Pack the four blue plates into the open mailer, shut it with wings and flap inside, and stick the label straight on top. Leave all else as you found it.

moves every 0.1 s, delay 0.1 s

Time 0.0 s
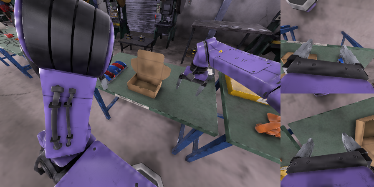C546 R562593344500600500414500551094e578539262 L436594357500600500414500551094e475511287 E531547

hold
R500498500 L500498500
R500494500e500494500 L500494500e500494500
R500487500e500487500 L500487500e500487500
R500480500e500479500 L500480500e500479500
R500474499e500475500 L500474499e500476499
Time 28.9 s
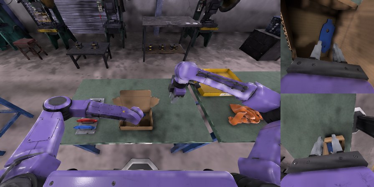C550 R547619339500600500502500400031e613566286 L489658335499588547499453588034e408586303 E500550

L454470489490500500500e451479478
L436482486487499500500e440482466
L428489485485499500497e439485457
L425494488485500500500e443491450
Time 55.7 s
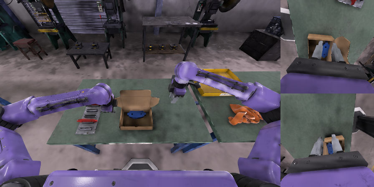C550 R547619339500600500502500400031e613566286 L452630329500598521499479598031e378574281 E500550

L449472519485500500500
L461477519488500500500
L473483515491500500500
L486491509495500501500
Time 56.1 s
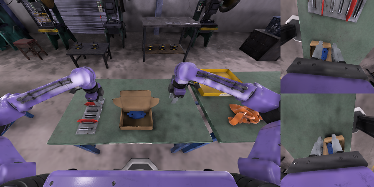C550 R548620339500600500502500400031e613566286 L435621334500600504498496600031e374570274 E500550

hold
hold
hold
B499500500
B490500499
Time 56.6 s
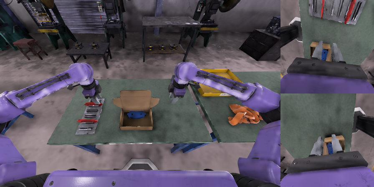C550 R547620339500600500502500400031e613566286 L432619336500600501499499600031e375569275 E500550

B475500499
B462500500
B456500500
B460500500
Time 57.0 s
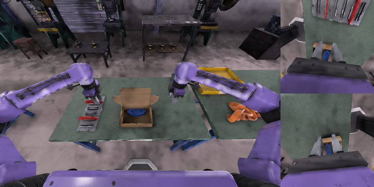C550 R547620338500600500502500400031e613566283 L432620336499600500498500600031e375569272 E500550

B473500499
hold
hold
hold
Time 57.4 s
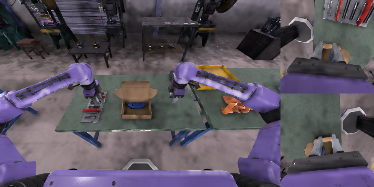C549 R547619340500600501502501400031e613566289 L432619337499600502499498600031e375569278 E500550

hold
hold
hold
hold
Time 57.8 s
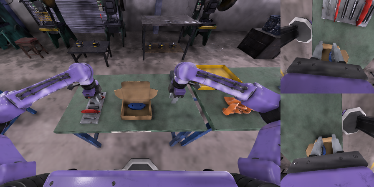C550 R547620339500600500502500400031e613566286 L432619336499600501498499600031e375569275 E500550

hold
hold
hold
hold
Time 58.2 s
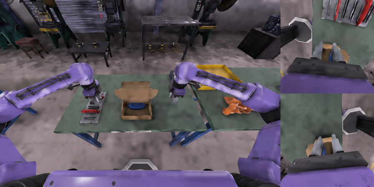C550 R547620339500600500502500400031e613566286 L432620336499600500498500600031e375569274 E500550

hold
R497501506 L503501506
R493502514500500501500 L507502515500500499500
R487504526 L513504526
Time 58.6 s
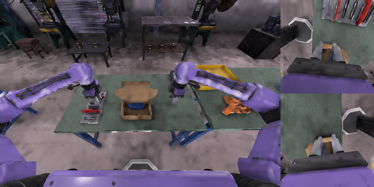C550 R547620339500600500502500400031e613566287 L432619337499600501498499600031e375569276 E500550

R481505536500500502500 L517506536500500498500
R477506544500500502500e467506529 L521507544500499498500
R474507548500500503500e462507530 L523508549500499497500
R474507548e461510527 L523508549
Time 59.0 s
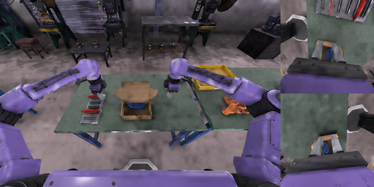C550 R540622353498600499502499400031e601567297 L439621350502600500498500600031e385569288 E500550

R476505544501500502500 L521507545501500497500e533507528
R482504534501500502500 L517505534e527508521
R487503523 L512503523
R493500512 L506501512
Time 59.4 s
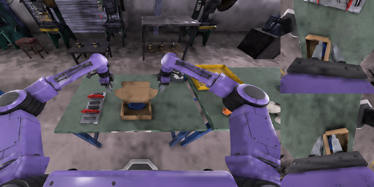C550 R532624367495600499503499400031e588570304 L446623365505600500498501600031e396571297 E500550

L503500505
R500500501
hold
hold
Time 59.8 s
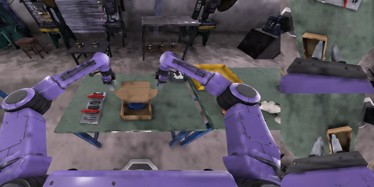C550 R531624370495600499503500400031e587570305 L447624368505600500498500600031e397571298 E500550

hold
hold
L499500499
hold
hold
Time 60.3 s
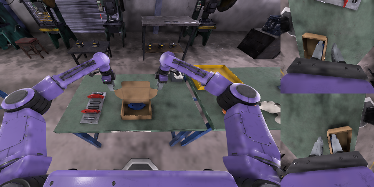C550 R531624370495600500502500400031e587570305 L447624367505600501498499600031e397571298 E500550

hold
R497506500500500500497 L503506500499500500497
R494513500 L505513500
R493521500500500500496 L507521500500499500495
R494524501500500500494 L506525500500499500494
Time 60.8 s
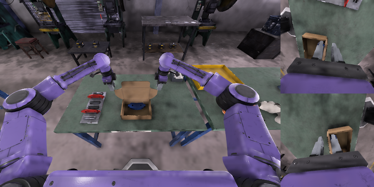C550 R530626370495600500503500400028e586571305 L448626368505600500498500600028e397572299 E500550

R496524501 L504525500
R497521500 L502520500
R499513500 L500513500
hold
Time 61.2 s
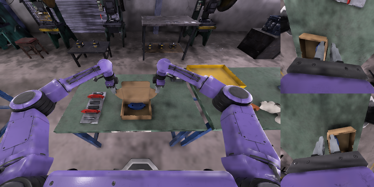C550 R528634370495600499503499400022e585574306 L449634368505600500497501600022e399575299 E500550

hold
hold
R500500500501500500478 L500499500501500500478
Le499504499
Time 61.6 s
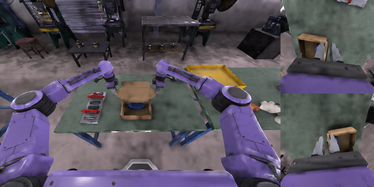C550 R528636370495600500503500400022e585575306 L449636368505600500497500600014e398576299 E500550

hold
R500499499
R500499498500501500500 L500499499500499500500
R500499496500507500500e503503499 L501499496500493499500
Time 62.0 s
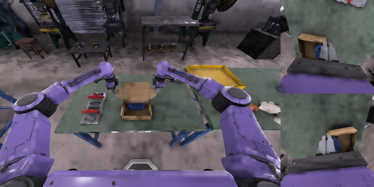C550 R528637370495600500502500400005e585575306 L449637368505600501497500600005e398578299 E500550

R500499494500513501500 L501499493500487499500
R500499491500518501500 L501499491500482500500
R499499490500519500500 L502499491500481500500
R498499490499520500500 L503499491499480500500
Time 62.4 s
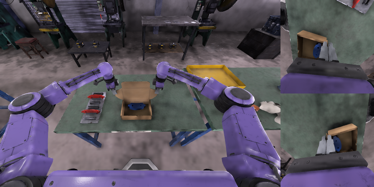C550 R528637367495600502483501401005e588574305 L450636365505600502478499597005e396576297 E500550

R498499491499520500500 L503499490499480500500
R497499491499520500500 L504499491500480500500
R496499491500519500500e504497498 L505499491500481500500
R495499491500519500500 L506499491500481499500e497498498
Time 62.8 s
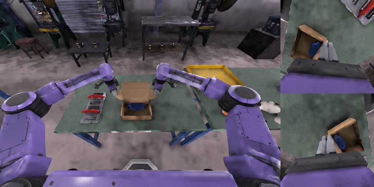C550 R527637364495600502462500408006e589572304 L450637362504600503456499590005e395574296 E500550

R495499491500519500500 L506499491500481499500e497500498
R494499492499520500500 L507499492500481500500
R493499492499520500500 L507499492500481500500
R493499492499519501500 L508499493499481500500
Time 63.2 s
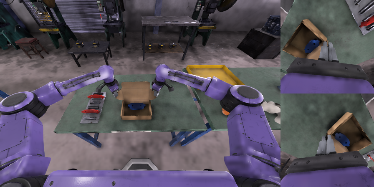C550 R526637361496600503437500422006e589571304 L452637359503600504434499575005e394573296 E500550

R492499492500519501500 L508499493500480499500
R492499493500519500500 L509499494500481499500
R492499494500519500500 L509499494500481500500
R491499495500519500500e496495501 L509499495500481500500e504496502
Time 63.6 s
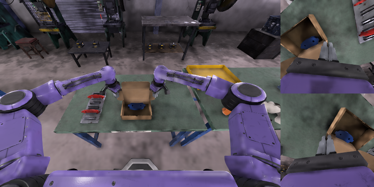C550 R523637359497600504420500440005e589568304 L455636357503600504417500556005e394570296 E500550

R491499495501519501500e496496501 L509499495500481500500e503496502
R491500494501519501500e497496501 L509502495501480500500e501498500
R491500494502519501500e497495501 L508502495502480500500
R490501494503519501500 L508503495503480500500
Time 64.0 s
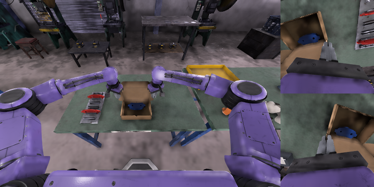C550 R520637357498600506408500461005e587566304 L458636355502600507406500534002e395569296 E500550

R490501493504519501500 L508503495504481499500
R490502493505519501500 L508504495505481499500
R490503493506519501500 L508504494506480499500
R490504493508519502500e500494499 L509505494507480498500
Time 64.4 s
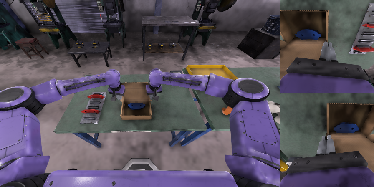C550 R517637355499599512402501482005e587564304 L461637353501599512401499513002e395567296 E500550

R491505492510518502500e501495499 L508506493509482498500e498500498
R494507491513512502500 L505509492513488499500
R497510488516506501500 L502512489516494500500
R499513487519501501500 L499515488519498500500
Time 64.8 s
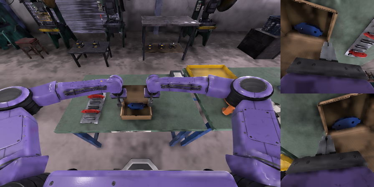C550 R515640352500596529400499502005e588561303 L464639350499596529400501492002e393567295 E500550

R499515486520500501500 L499517487520500501500
R499517487521500501500e505506499 L499518488520500501500
R499518489520500500500e501512502 L499519490519500501500
R500519490520499500500 L499520491518500501500
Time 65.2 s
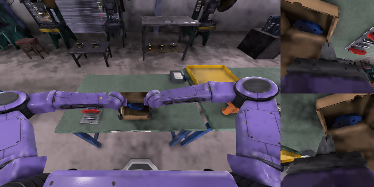C550 R515645347499584554400497503005e590562303 L464645346498583555400503493002e389570293 E500550

R500520492519499500500 L499520492517500501500
R500519493518500500500 L499519494515500501500
R499517495515500500500 L499517496512500501500e503523501
R499512498509500500500 L499512498507500500500e502516500
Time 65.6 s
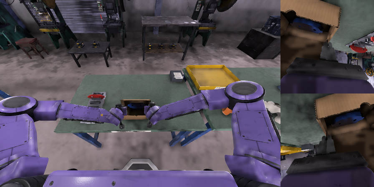C550 R515650344498569572400496501005e587568305 L464650343498568573400504494002e390577293 E500550

hold
hold
hold
R502501498500500499515
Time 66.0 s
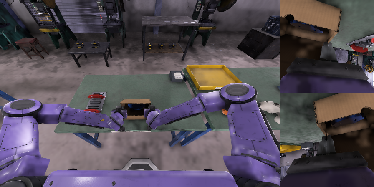C550 R515652344498567575400496501005e587570305 L464652342498565576400504494002e389580293 E500550

R503499493
R503495484
R502493476499500501500
R504494476498499506500
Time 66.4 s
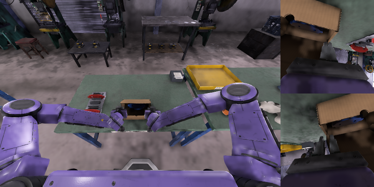C550 R516651340498567575400496501020e587570305 L464651342498565576400504494002e389579293 E500550

R507496483498498513500
R512499491497498520503
R514500497496497525504
R515500500495496527500
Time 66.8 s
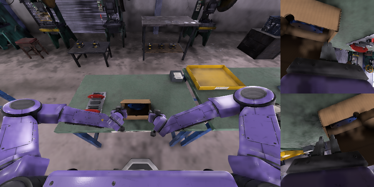C550 R519649334485567572402479500024e597569300 L464651342498565576400504494002e390579293 E500550

R514500501495496528500e554514450
R513498501493496527500e550518446
R511496501491496526503e542522445 Le500500500
R506493502487496525500e529515455
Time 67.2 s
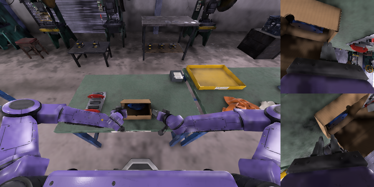C550 R523648334459563566415447499027e616573284 L464651342498566576400504494002e389579293 E500550

R502491502484495523500e518506468
R497488503482495522500
R495486503481495521500
R494486503480495521500
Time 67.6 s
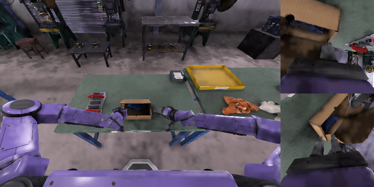C550 R524645334436560548436424510027e624573271 L464651342498566575400504494002e389579293 E500550

R494485503480495521503
R497485506481496520500e466436532
R499485506481496519500e463447529
R499485504480495519500e468467524
